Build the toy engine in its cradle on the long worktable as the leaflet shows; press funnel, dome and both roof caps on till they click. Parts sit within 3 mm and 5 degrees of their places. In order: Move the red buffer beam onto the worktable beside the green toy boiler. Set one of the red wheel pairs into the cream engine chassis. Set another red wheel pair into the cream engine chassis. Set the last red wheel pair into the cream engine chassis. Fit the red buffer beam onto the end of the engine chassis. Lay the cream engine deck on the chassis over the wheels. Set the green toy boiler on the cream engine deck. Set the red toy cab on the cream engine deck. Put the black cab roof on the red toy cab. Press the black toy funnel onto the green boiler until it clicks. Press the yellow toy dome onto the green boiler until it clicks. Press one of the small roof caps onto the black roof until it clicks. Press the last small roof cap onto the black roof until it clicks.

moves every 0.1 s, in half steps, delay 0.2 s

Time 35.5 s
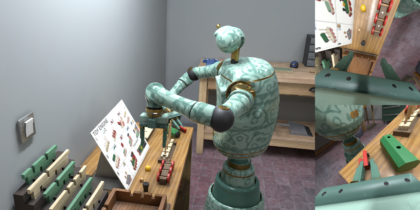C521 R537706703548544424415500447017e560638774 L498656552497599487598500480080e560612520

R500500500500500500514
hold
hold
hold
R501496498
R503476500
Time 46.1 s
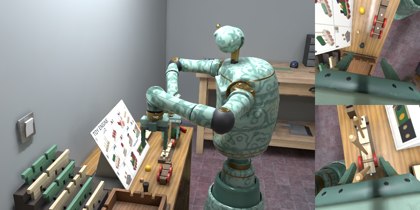C521 R518693650492587451402501519068e529615742 L500663557499600494598500480080e561614520

R483400520503504500500e523430522 L533580552526500495500
R466416542504506498500 L530578550524500495500
R449438562507508498500 L526572545521500496500
R436462575507508498500 L519556534518500496500
R430480580506508499500 L512536521514500498500
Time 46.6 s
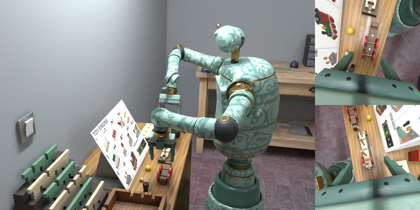C521 R514667654490587453402501522094e535597748 L509685571504599517598500479080e564622519

R430494583506510499500 L506518509
R431502585508510499500 L503504502503498500500
R431510585508508499500
R430514583506508499500
R430516583506508499500
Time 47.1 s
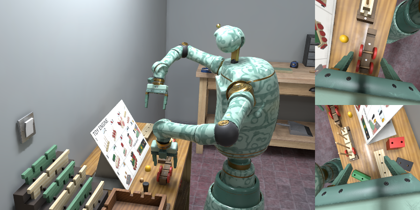C521 R496662677488590459405501530094e542597758 L512694576506596527598500480080e565625519

R429514584506508499500
R430516583506508499500
R430516580506508499500
R431512578507508500500
R436508575506506499500
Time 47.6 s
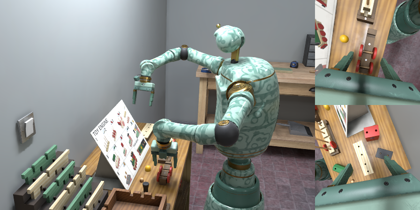C521 R476666700487592464407501537094e542601760 L512694576506596527598500480080e565625519

R451502558504504501500
R467498538
R484498518502502501500
hold
R500500500
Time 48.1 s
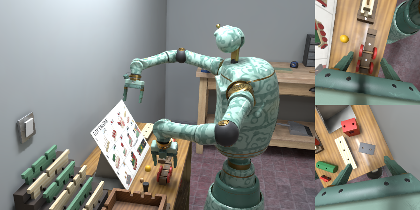C521 R462668718486594468409501541094e538605756 L512694576506596527598500480080e565625519

R500498500
L502502501
L502512504
L504524508
L503526510
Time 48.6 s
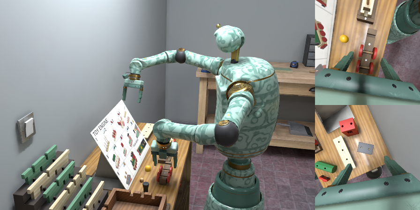C521 R461668719486594468409500542094e538605755 L512695576506596527598500480080e565625519

L503524510
L502518507
L502512504
hold
hold
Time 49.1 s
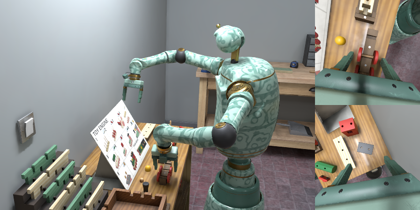C521 R461668719486594468409500542094e538605755 L512701578506596527598499480080e563628520

L501498498502500501460
L501500498502500501460
L500500500500500500460
L500500500500500500490
R500500500 L500500500500500500490
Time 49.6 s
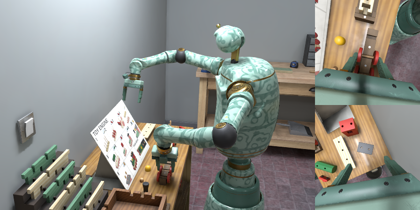C521 R461668719486594468409500542094e538605755 L512701578505596527598500480055e563628520

L500500500499500502490
hold
L500500500500500500500
hold
hold
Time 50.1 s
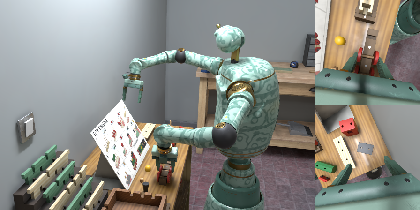C521 R461668719486594468409500542094e538605755 L512701578505596527598500480055e563628520

hold
L503474500
L502448501
L502422507
L502408517e497468498
L504410538497500500500
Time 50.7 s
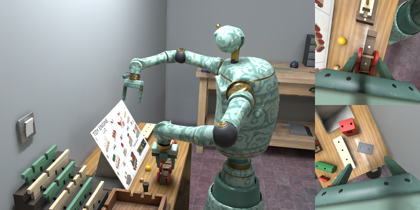C521 R461668719486594468409500542094e538605755 L512696578505596527598500480055e564626519

L504420561
L507436578497500500500
L508448589497502500500
L508462596497502500500
L505472599497500500500
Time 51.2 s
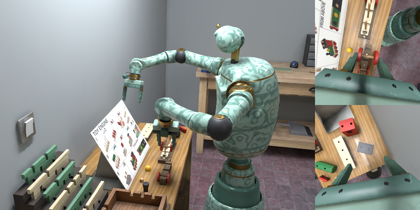C521 R461668719486594468409500542094e538605755 L513674591504597525598501481055e557620522

L509484602
L509496602497500500500
L508516596
L507534588499500502500
L505550564
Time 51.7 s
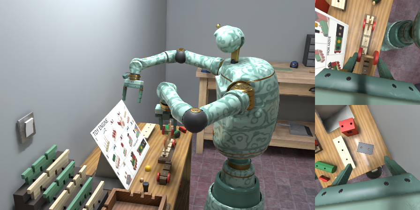C521 R461668719486594468409500542094e538605755 L515667618504598522598500480055e536620539

L502560537
L501568516500500500500
L502566504
L501556498
L501542498
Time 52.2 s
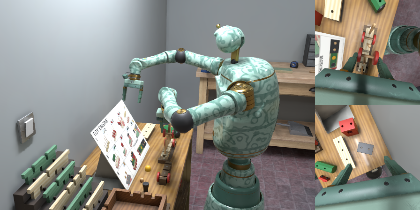C521 R461668719486594468409500542094e538605755 L516681633504598520598500480055e528629552

L500522500
hold
L501500498
hold
hold
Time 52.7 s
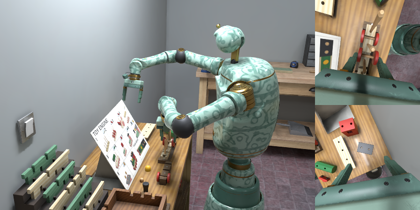C521 R461668719486594468409500542094e538605755 L516691633504598520598500480055e529634552

hold
L498504503
L495510504501498498500
L496512502
L499512502
L500514500
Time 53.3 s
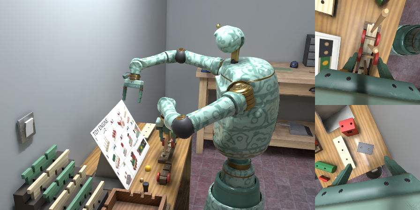C521 R461668719486594468409500542094e538605755 L515693634505598521598499481055e529634552

L500518500
L500520500
L501520498
L503520500
L502516501
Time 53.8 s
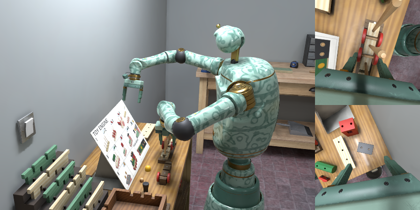C521 R461668719486594468409500542094e538605755 L515698634505598521598499481055e529637553

L500508500
hold
hold
L501502498498500499513
hold
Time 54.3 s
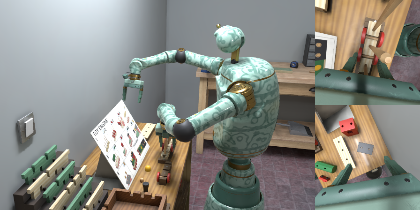C521 R461668719486594468409500542094e538605755 L515700634505598521598500481055e530638553

hold
hold
L500486500
L500466500
L500442493499500502500
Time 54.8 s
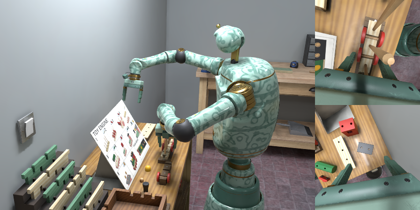C521 R461668719486594468409500542094e538605755 L515700634505598520598499481068e530639553

L500420483494500501500
L498418463490500503500
L498434436486500502500
L497454415483500502512
L495472401483502502500
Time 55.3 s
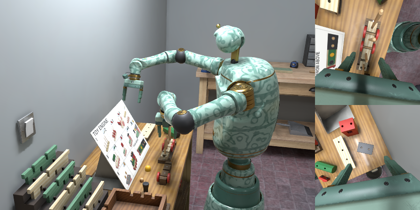C521 R461668719486594468409500542094e538605755 L514683628503599515598500481068e529628550

L494488398483502502500
L495500396482500504500
L494510395482500504500
L493516397482500504500
L493524400482500504500
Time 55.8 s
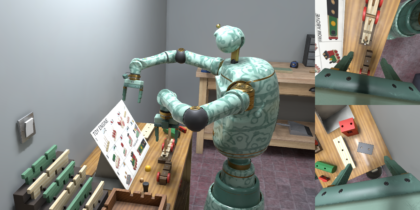C521 R461668719486594468409500542094e538605755 L513678601500600500598500480080e539618535

L493532400482500504500
L493540407483500502500
L494548418486502502500
L496548439488502503500
L498540463490500503500
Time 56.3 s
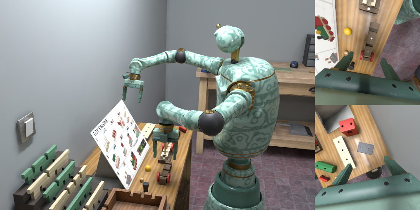C521 R461668719486594468409500542094e538605755 L510686575497599485598500480080e552618525

L499526482
hold
L501502498
hold
hold
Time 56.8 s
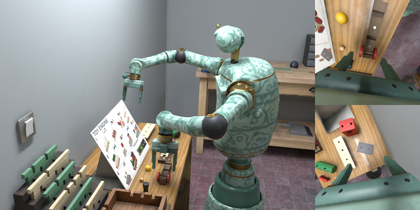C521 R461668719486594468409500542094e538605755 L510694567496598480598500480080e555620523

L502512497
L502524494497498500500
L502528494
L501524496
L500518497
L500510497
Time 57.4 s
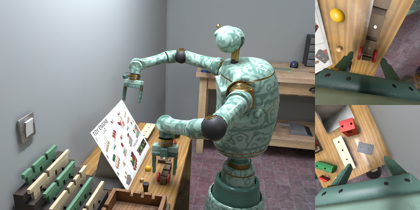C521 R461668719486594468409500542094e538605755 L510699566496598479598500480080e554622523

L500504500
hold
hold
L503500500502500501460
L503500500502500501460
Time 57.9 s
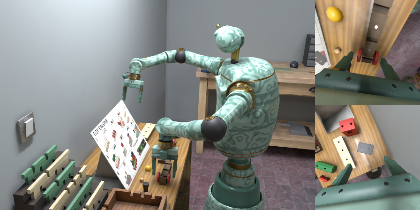C521 R461668719486594468409500542094e538605755 L510701565496598479598500480080e554623524

L500498500500500500460
L500498500500500500490
L500498500500500500490
L502500501500500500490
hold
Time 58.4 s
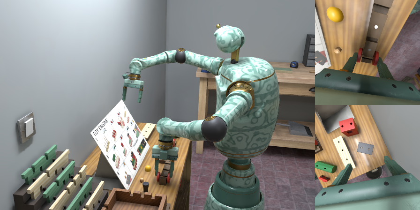C521 R461668719486594468409500542094e538605755 L510701565496598479598500480055e555623523

hold
L501498498
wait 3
L500474500
L500446503501500498500
L503426520507500498500
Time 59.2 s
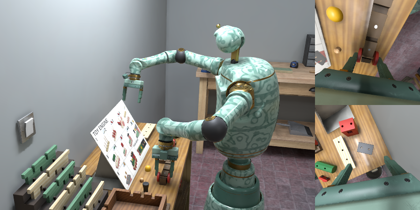C521 R461668719486594468409500542094e538605755 L510701565496598479598500480055e555623523

L504414538512500497500
L504416558518500496500
L503424575522500494500
L504434588525500494500
L505444594525500494500
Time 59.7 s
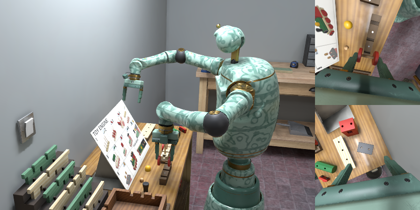C521 R461668719486594468409500542094e538605755 L510682573497599488598500480055e555617523

L505454599526500495500
L505462606528500493500
L505478609530500493500
L504494608529500494500e460518537
L505518589526500495500
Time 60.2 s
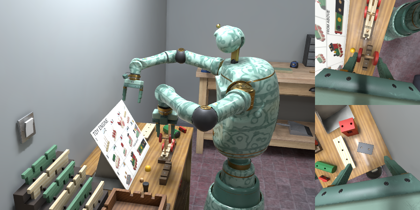C521 R461668719486594468409500542094e538605755 L511667599503599512598499480055e545615530

L503542565524500495500
L502560537517500498500
L501568516
L500570503
L500566500
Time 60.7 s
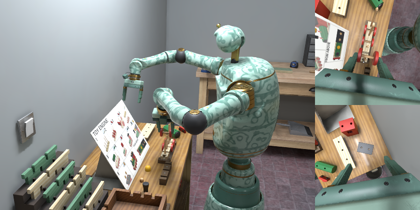C521 R461668719486594468409500542094e538605755 L512674620508594532598499479055e538623537

L500556500
L502542501
L503524500
hold
hold
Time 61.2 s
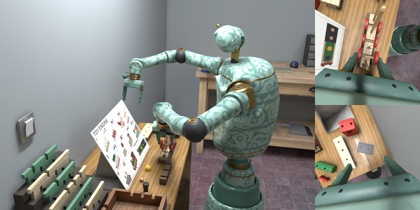C521 R461668719486594468409500542094e538605755 L512690621507594533598499479055e539631538

L500498500
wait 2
L500506497500498500500
L500514497
L500518497502498501500
L500518500
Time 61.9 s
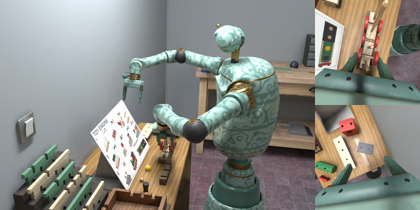C521 R461668719486594468409500542094e538605755 L512692620507594533598499480055e539632537

L500520500
L500524500
L501526498
L503522500
L502512501
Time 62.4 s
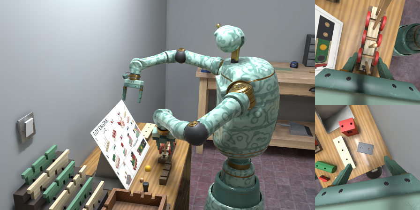C521 R461668719486594468409500542094e538605755 L512698620507594533598500481055e540635538

hold
hold
hold
L500502500498500499513
hold
L502502501500500500500
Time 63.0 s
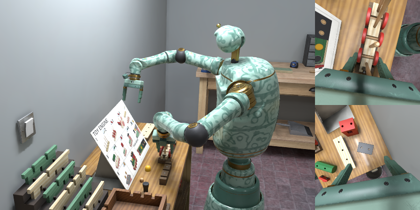C521 R461668719486594468409500542094e538605755 L512700620506594534598500481055e540636538

L503500500
L503486500
L502464504500504500500
L506448525500512500500
L513440555500522500500
